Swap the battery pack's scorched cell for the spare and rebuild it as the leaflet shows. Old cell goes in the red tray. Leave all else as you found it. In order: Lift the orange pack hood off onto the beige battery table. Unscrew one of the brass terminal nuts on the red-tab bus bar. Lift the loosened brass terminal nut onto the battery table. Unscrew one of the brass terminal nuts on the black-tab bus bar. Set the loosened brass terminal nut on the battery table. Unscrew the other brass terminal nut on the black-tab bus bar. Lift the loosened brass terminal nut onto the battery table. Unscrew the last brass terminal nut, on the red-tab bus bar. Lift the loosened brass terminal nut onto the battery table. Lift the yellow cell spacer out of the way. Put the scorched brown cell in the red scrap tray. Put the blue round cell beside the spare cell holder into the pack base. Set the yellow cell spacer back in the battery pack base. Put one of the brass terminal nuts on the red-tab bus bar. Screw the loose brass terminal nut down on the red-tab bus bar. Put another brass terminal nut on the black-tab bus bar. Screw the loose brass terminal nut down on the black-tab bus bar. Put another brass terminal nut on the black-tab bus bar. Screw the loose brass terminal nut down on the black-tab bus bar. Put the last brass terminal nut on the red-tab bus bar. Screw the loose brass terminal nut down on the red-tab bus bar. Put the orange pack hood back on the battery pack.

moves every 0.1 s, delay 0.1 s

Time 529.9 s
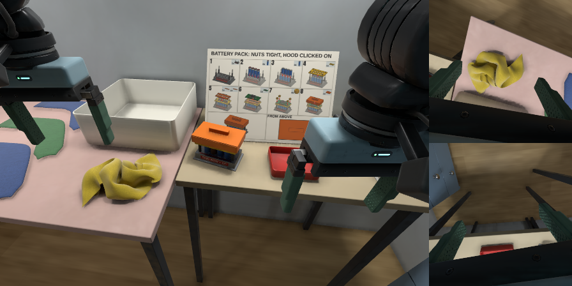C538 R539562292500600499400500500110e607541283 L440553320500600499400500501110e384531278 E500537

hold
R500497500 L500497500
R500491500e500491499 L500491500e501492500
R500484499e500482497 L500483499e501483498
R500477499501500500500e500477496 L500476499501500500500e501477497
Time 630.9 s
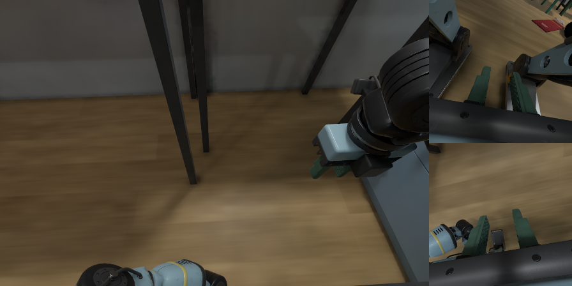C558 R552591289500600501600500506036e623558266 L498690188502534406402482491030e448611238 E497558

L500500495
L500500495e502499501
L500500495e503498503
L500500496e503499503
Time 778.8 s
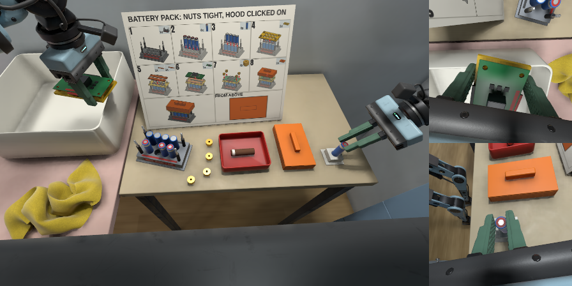C558 R579609315430571487482500598017e640554250 L431589343500600500478500403069e382533282 E497558

R500487500
R500482499
R499473499
R499465500
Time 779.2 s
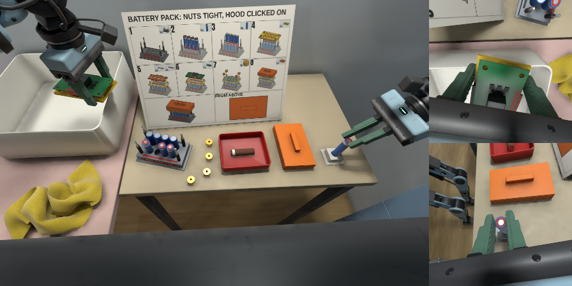C558 R579603315430571488482500598017e641552249 L431589343500600500478500403069e382533282 E497558

R498461500
R494462500500501500500
R481473500500505499500
R467486500499509498500
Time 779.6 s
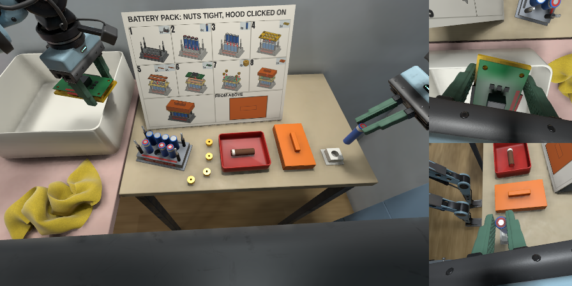C558 R578588315431571488483500599017e641549249 L431589343500600500478500403069e382533282 E497558

R457496501499511497500
R453499502500512497500
R451501501500513497500e494502515
R452501501500513497500
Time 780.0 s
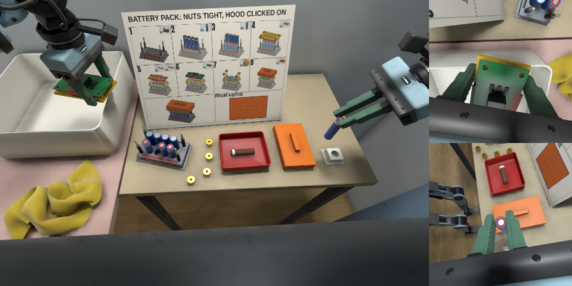C558 R561584316433574498498501600017e640550253 L431589343500600500478500403069e382533282 E497558

R452501501500513497500
R452501501500513498500
R451500501500513499500
R451500501500513499500
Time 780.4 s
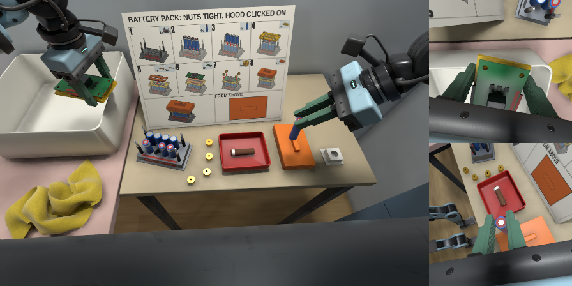C558 R540585316437577510518501598017e634553263 L431589343500600500478500403069e382533282 E497558

R452501501501513500500
R452500501501514500500e469506536
R452501500501514500500
R452500501501513500500
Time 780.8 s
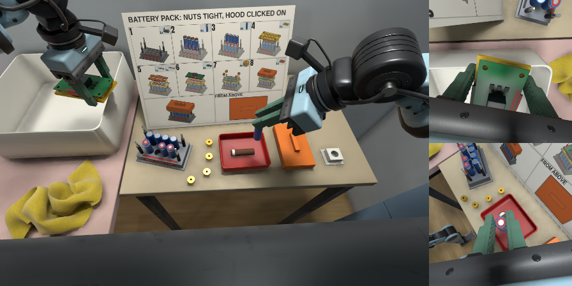C558 R519585317441578523537500593017e622556279 L431589343500600500478500403069e382533282 E497558

R452500501501513501500
R452500501501513501500
R452500500501513502500e446507527
R452500500502513502500e445505523
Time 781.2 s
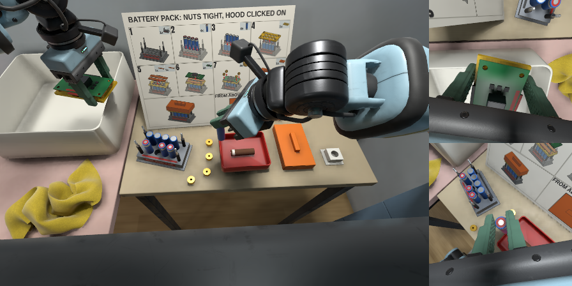C558 R497586318447577535554499584017e602560294 L431589343500600500478500403069e382533282 E497558

R452500500503513503500e443505518
R452500500503513503500
R453500501502513503500
R455500501502512503500
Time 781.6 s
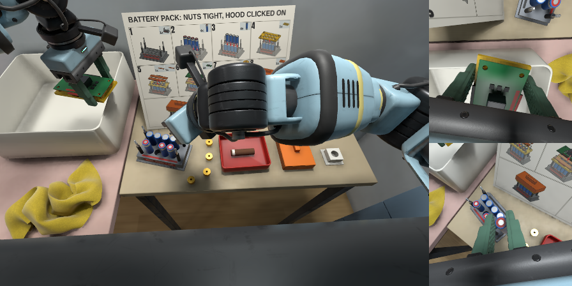C558 R476586318452574548570499572017e577563303 L431589343500600500478500403069e382533282 E497558

R463500500502510503500
R473500499502507502500
R487500499
R497500500500501500500
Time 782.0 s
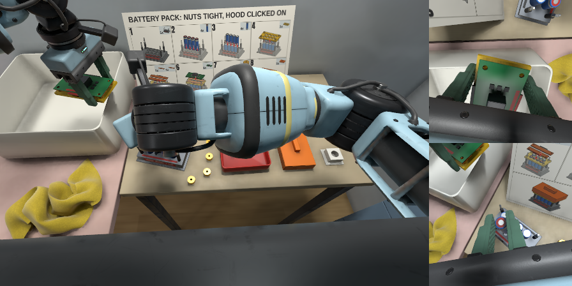C558 R460586318458571556580500560017e557564303 L431589343500600500478500403069e383533282 E497558

hold
hold
R500504500
R500508500
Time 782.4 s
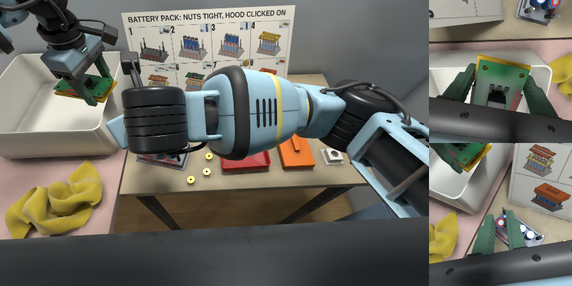C558 R459586318458571557580500560017e555564303 L431589343500600500478500403069e382533282 E497558

R500513500
R500516500
R500519500
R500521500500499500500e505508498
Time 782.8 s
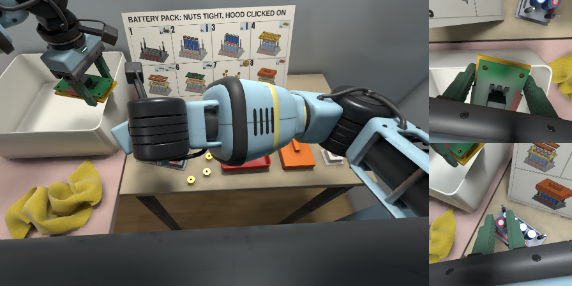C558 R459591318458571557580500560017e556567302 L431589343500600500478500403069e382533282 E497558

R500522500e505508498
R501521500
R501517500
R500512500
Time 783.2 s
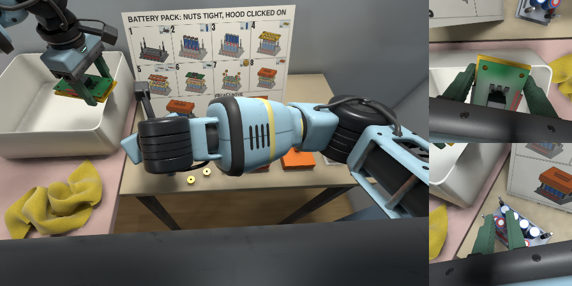C558 R459600318457571556580500560017e558571301 L431589343500600500478500403069e382533282 E497558

R500506500
hold
hold
hold
hold
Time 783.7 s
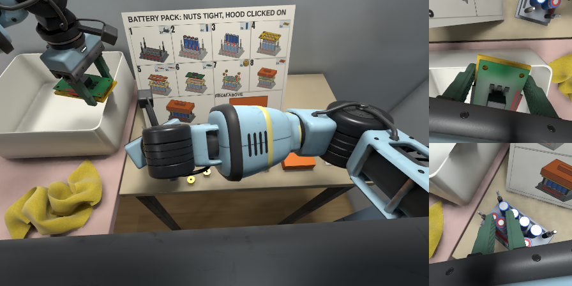C558 R459603318457571556580500560017e558573300 L431589343500600500478500403069e382533282 E497558

R500501499
R500502499
R500502499
R500502500
R500504500
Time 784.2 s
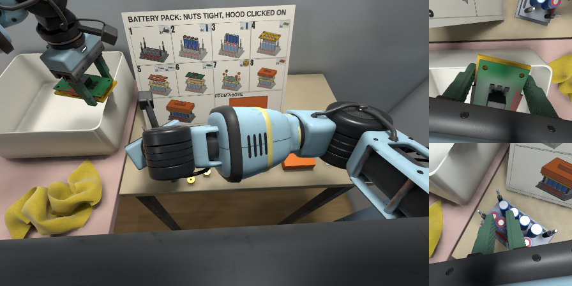C558 R459604318458571557580500560017e558573300 L431589343500600500478500403069e382533282 E497558

R500505500
R500504500
R501504500
R501505500
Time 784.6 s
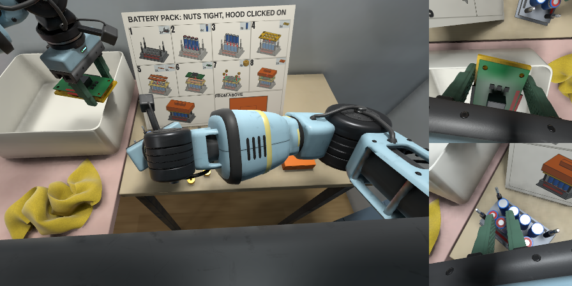C558 R459606318458571556580500560017e558574300 L431589343500600500478500403069e382533282 E497558

R500505500
R500505499
R500504499
R500503500
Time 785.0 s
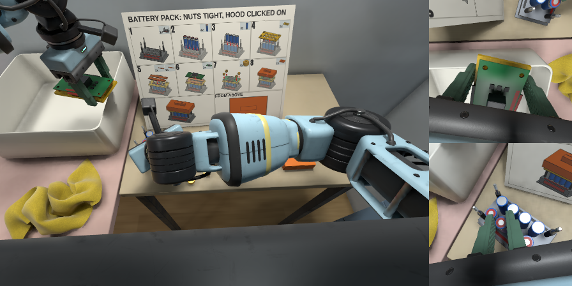C558 R459608318457571557580500560017e559575299 L431589343500600500478500403069e382533282 E497558

R500502500
hold
hold
R500501500500500500515
R500501500500500500503
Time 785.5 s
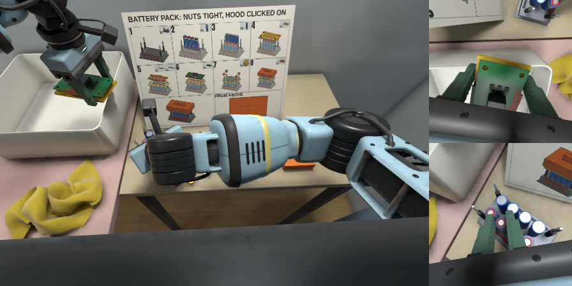C558 R459609318457571557580500560017e559576299 L431589343500600500478500403069e382533282 E497558

R500500500
R501499500
R501493500500500500503
R500486500
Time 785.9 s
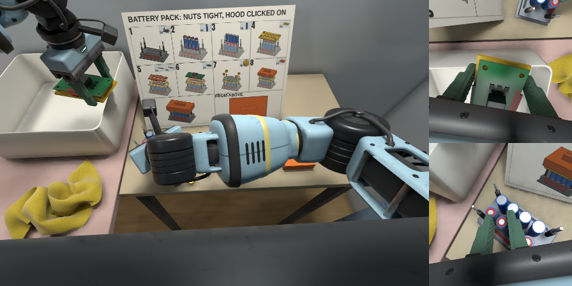C558 R459609318457571556580500560020e559576299 L431589343500600500478500403069e382533282 E497558

R504479499498501500500 L502499499
R512474500496503499500 L505500497
R524473501494504498504e514483507 L511501494
R536475500490506498500e523483506 L517502490
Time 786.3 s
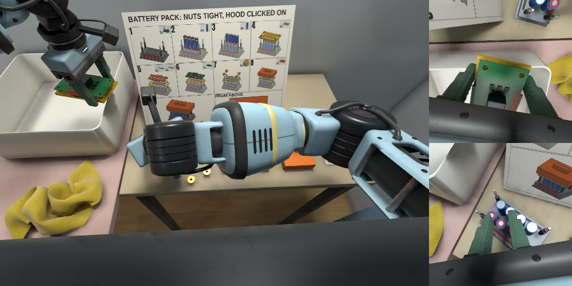C558 R462600318459572555581501559023e560572301 L432589342500600500478500403069e383533282 E497558

R546479501487508497500 L524503487
R552483501485509496500 L530504484e509497507
R556485500484510496504 L533504482e509498507
R557485500484510496500 L534504480e512499509
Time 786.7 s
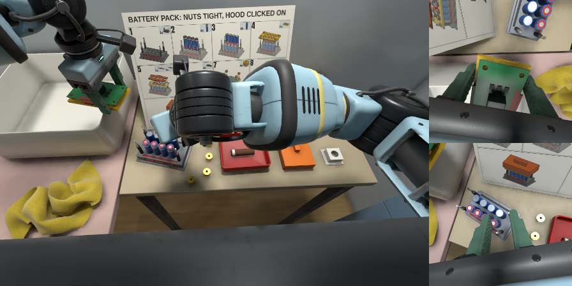C558 R480591318468583545587507549027e572566302 L442591337500600500478500403069e385533284 E497558

R557485500484510495500 L534504480e512501509
R557485500484511494500e539475495 L534504481e514499510
R557485500485512493504e541465494 L534505481e516500511
R558483500486512493500e542459490 L534504482e518499511
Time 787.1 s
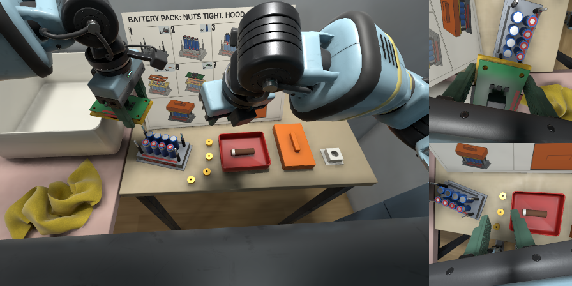C558 R505585318479594529594510533031e589560300 L456593328500600500478500402069e390533287 E497558

R557484500486511493500e541462486 L531506483
R556484500486511493500e535464484 L526507485
R550486500487511493500e529470484 L519511489
R540488500490509495500e521477486 L513514493
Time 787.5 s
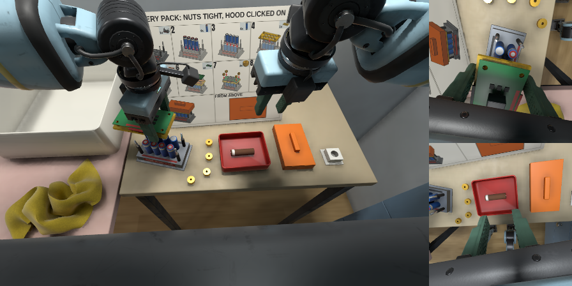C558 R529578318493599511599505515035e606543295 L470595321500600500478500402069e397533292 E497558

R528491500493506496500e514486490 L506515496
R516495500496503498500e506494495 L502514499
R507498500498501499500e502498498 L500511500
L500508500
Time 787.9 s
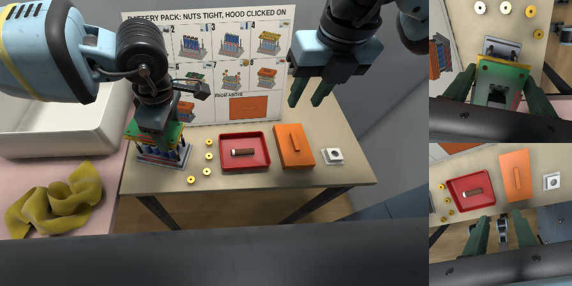C558 R542573318499600501600501505035e612536290 L473602318500600500478500403069e400536293 E497558

L500504500
hold
hold
L499500500
L499502501
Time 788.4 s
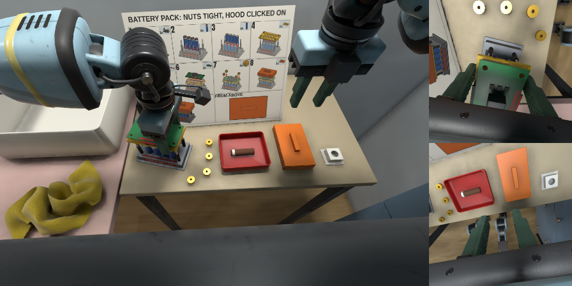C558 R543574318500600500600500505035e613537290 L473604318500600500478500403069e400538294 E497558

L500504501
L500505500
L500505500
L500505500
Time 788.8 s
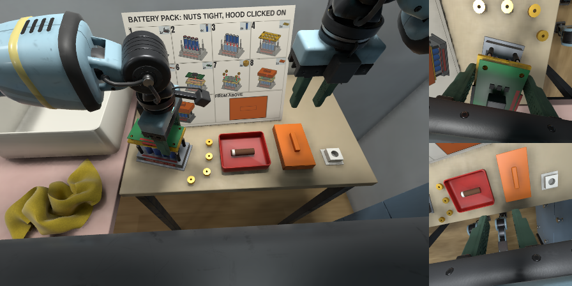C558 R543574318500600500600500505035e613537290 L473606319500600500478500403069e400539294 E497558

L500504500
L500504500
L500504500
L501504500
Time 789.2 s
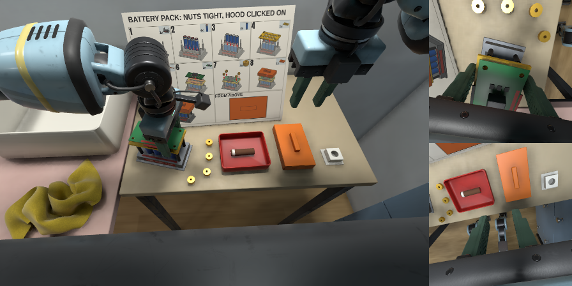C558 R543574318500600500600500505035e613537290 L473608319500600500478500403069e401540294 E497558

L502503500
L500501500
L497500500
hold
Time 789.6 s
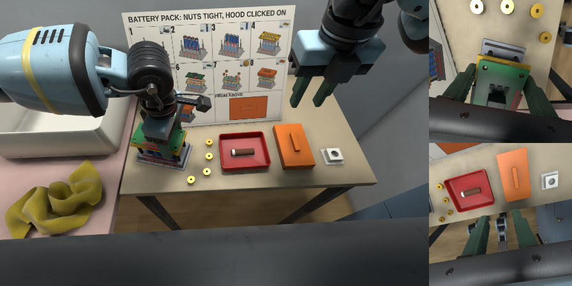C558 R543574318500600500600500505035e613537290 L474610319500600500478500403069e401541294 E497558

L499500498
L500501500
L501501503
L500501502
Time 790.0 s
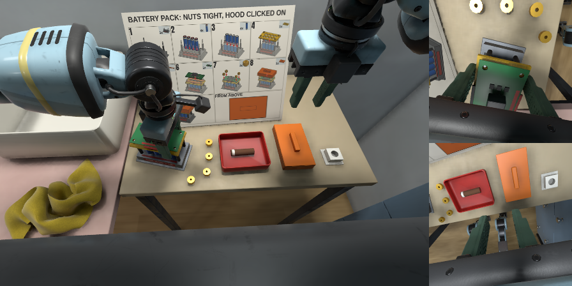C558 R543574318500600500600500505035e613537290 L473610318500600500477500403069e401541294 E497558

L500501500
L501502500
L502502500
L500501500
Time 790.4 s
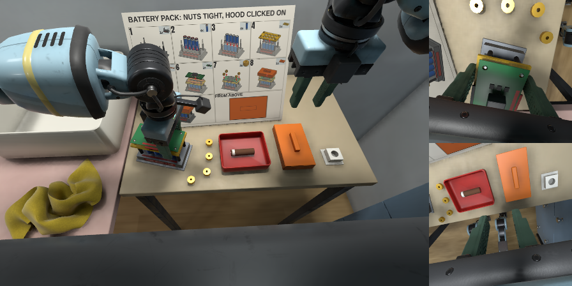C558 R543574318500600500600500505035e613537290 L473611319500600500478500403069e401542294 E497558

L497500501
L497500500
L499500498
L500500499
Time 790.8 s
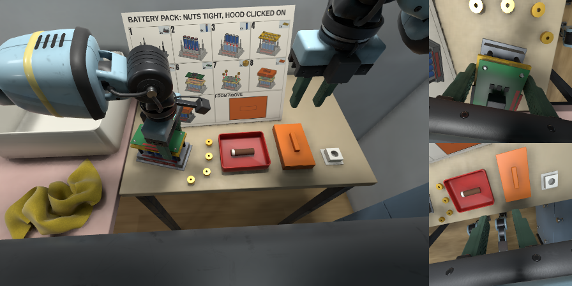C558 R543574318500600500600501505035e613537290 L473611319500600500478500403069e400542294 E497558

L500500502
L500501503
L500502501
L500503500
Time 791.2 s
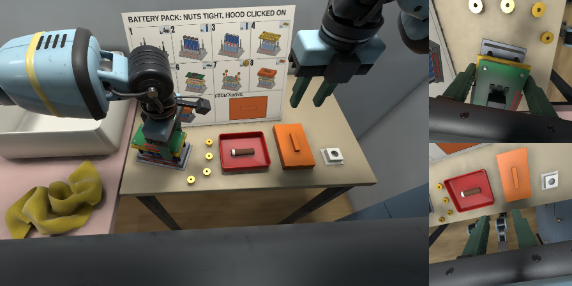C558 R543574318500600500600500505035e613537290 L473612319500600500477500403069e401542294 E497558

L500504500
L500503500
hold
hold
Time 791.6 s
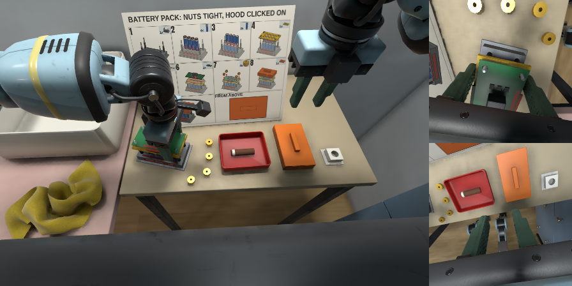C558 R543574318500600500600500505035e613537290 L473613319500600500478500403069e401543294 E497558

L500501500500501500514
L500501500500501500507
L500501500500500500500
hold
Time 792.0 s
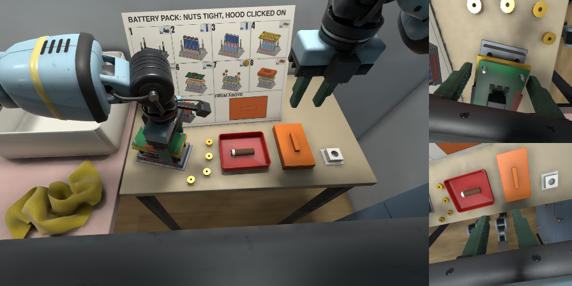C558 R543574318500600500600500505035e613537290 L473613319500600500477500403077e401543294 E497558

L500500500500500500510
L500499500
L500497500
L500489500
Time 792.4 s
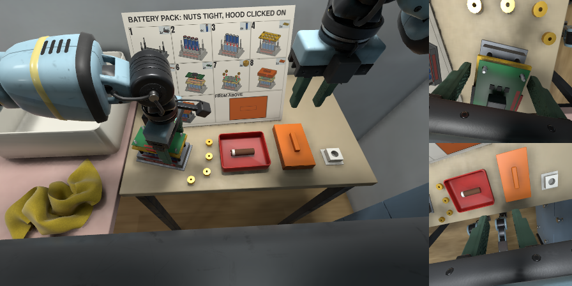C558 R543574318500600500600500505035e613537290 L473613319500600500477500403086e401543294 E497558

L501481500500500500481
L506474499500499500500
L515474498500498500461e512483505
L530482496500496500500
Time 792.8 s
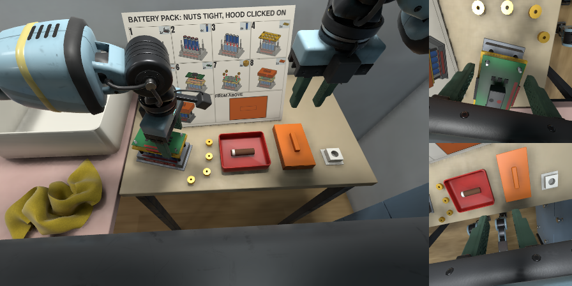C558 R543574318500600500600500505035e613537290 L474606319500600500478500403068e401539294 E497558

L540493495500495500480
L543502496500495500500
L537511496500495500500
L523526497500496500500
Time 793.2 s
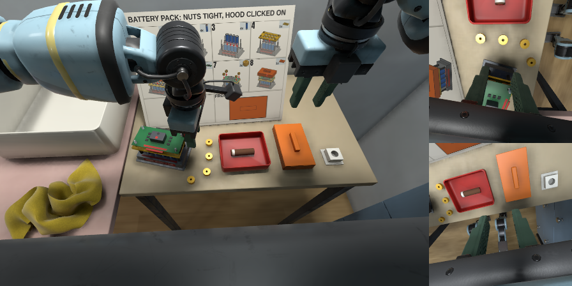C558 R543574318500600500600500505035e613537290 L490602317500600500484500401034e414537299 E497558

L509537499500497500500
L502535501500498499500
L500526500500498499500
L500514500
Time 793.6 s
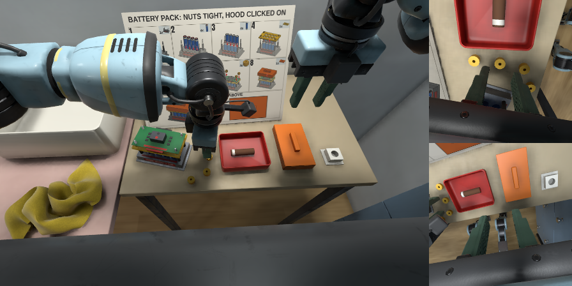C558 R543574318500600500600500505035e613537290 L496615316500600500489500401034e421544300 E497558

hold
hold
L500500499500500500496
L500503500
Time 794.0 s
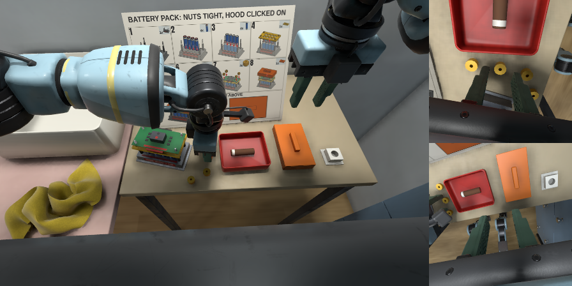C558 R543574318500600500600500505035e613537290 L496618316500600500490500400034e421547300 E497558

L500507500
L501511500
L501512501
L500510501
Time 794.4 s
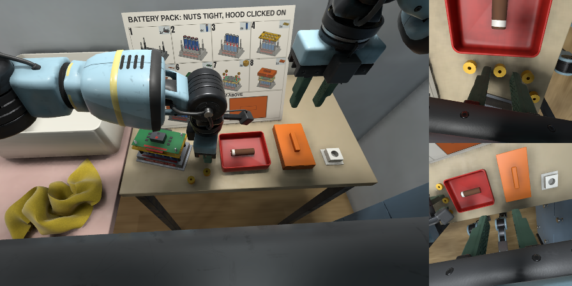C558 R543574318500600500600500505035e613537290 L496621316500600500490500400030e422548300 E497558

L500507500
L500504500
hold
hold
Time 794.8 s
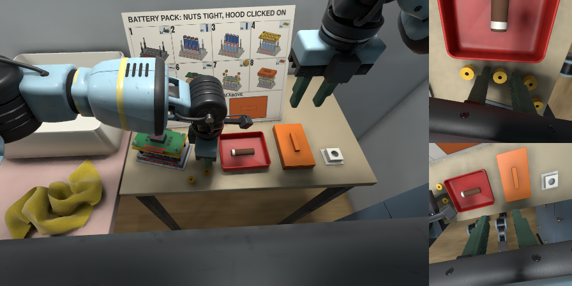C558 R543574318500600500600500505035e613537290 L496624316500600500490500400030e422550300 E497558

L500500500500500500483
hold
hold
hold
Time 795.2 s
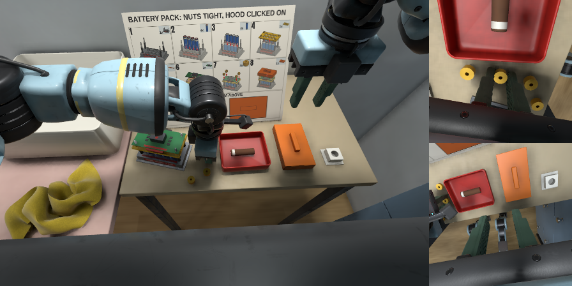C558 R543574318500600500600500505035e613537290 L496624316500600500490500400019e422550300 E497558

hold
L500499500500500500492
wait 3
L500490500500490500500e499491501
L500478500500477500500
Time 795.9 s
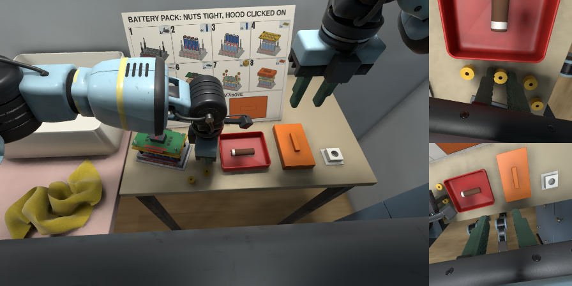C558 R543574318500600500600500505035e613537290 L496624316500600500492500400019e422550300 E497558

L500465500500464500500
L499457499500455500500
L498456499500451500500
L497462499500450500500
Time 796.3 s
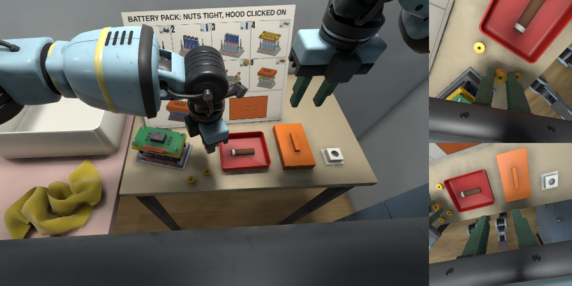C558 R543573318500600500600500505035e613536290 L496608316500600500548500412019e421542300 E497558

L493475498500450500500
L489488498500450500500e489490497
L486497497500450499500e486492496
L485499497500449499500
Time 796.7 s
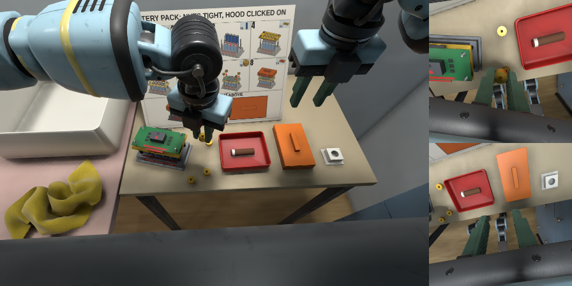C558 R543574318499600500600501505035e613537290 L492598315500600500595500469019e417536299 E497558

L485500496499449500500
L485499497499450500500
L485499497500450500500
L485499497500450500500
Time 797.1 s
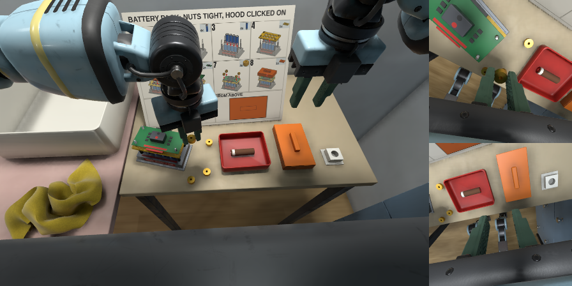C558 R543574318500600500600501505035e613537290 L486598314500600500590500543019e411535297 E497558

L485499496500450500500
L486499496500451500500e485496494
L488500497500460500500e489495495
L491500498500472500500
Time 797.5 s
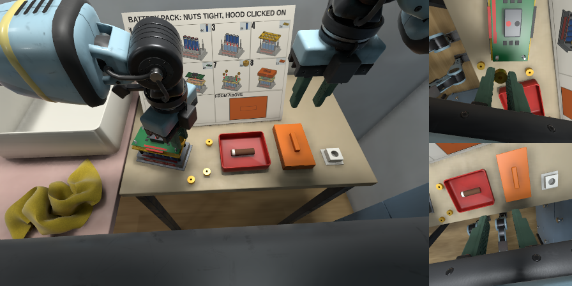C558 R543574318500600500600501505035e613537290 L479598312500600500538500592019e405535295 E497558

L496500499500485500500
L499500500500495500500
hold
hold
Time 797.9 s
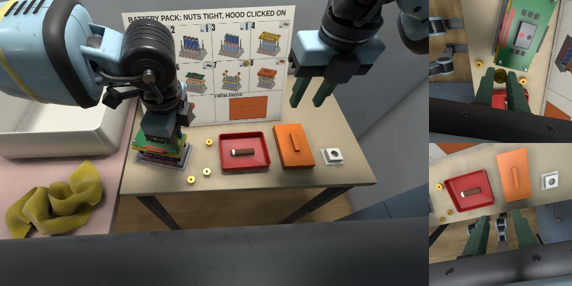C558 R543574318500600500600500505035e613537290 L478598312500600500520500598019e402534294 E497558

L499502501
L497505501
L496509500
L496510500
L498507500
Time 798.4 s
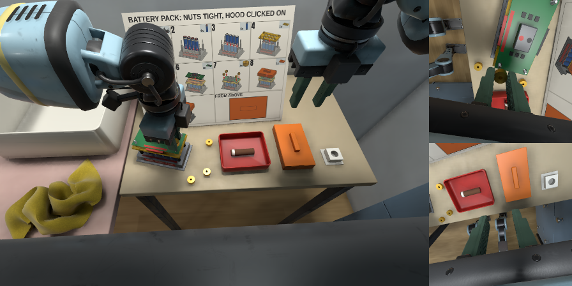C558 R543574318500600500600500505035e613537290 L477600312500600500520500598019e402535294 E497558

L499504500
L500502500
hold
hold
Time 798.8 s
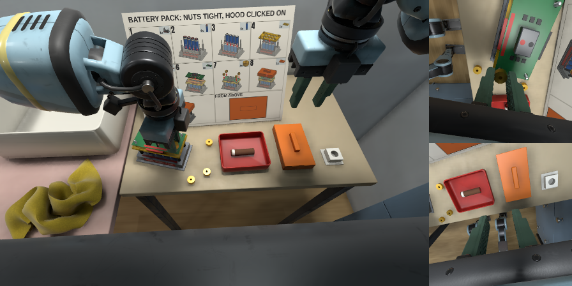C558 R543574318500600500600500505035e613537290 L476603312500600500520500598019e401536294 E497558

hold
L500501499
L500502499
L500504499
L500505500
L500505500
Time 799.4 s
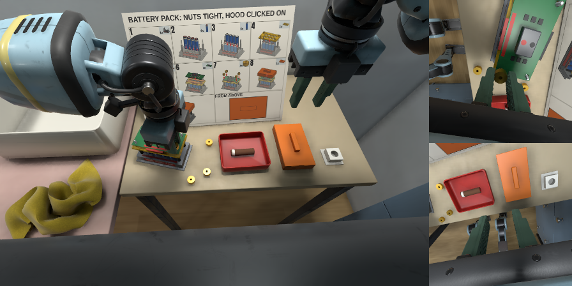C558 R543574318500600500600500505035e613537290 L476604312500600500520500598019e401537294 E497558

L500504500
L501503500
L500502500
L500501500
